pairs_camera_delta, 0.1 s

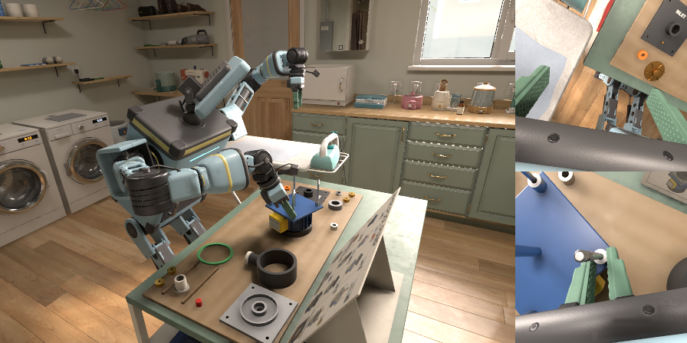R 105 130 996, 52 76 39, 14 38 -91, 14. L 181 -299 1426, 5 96 28, -25 28 -92, 110. Base. Camera 633, -5 -92 -39

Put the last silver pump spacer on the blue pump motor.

R: position x=+0 y=+1 z=+0 rotation rx=+0.0 ry=+0.0 rz=+0.1 grip=-8 | L: position x=+0 y=+6 z=+23 rotation rx=-2.5 ry=-3.6 rz=-0.2 | base forward=+0 left=+0 turn_left=+0.0
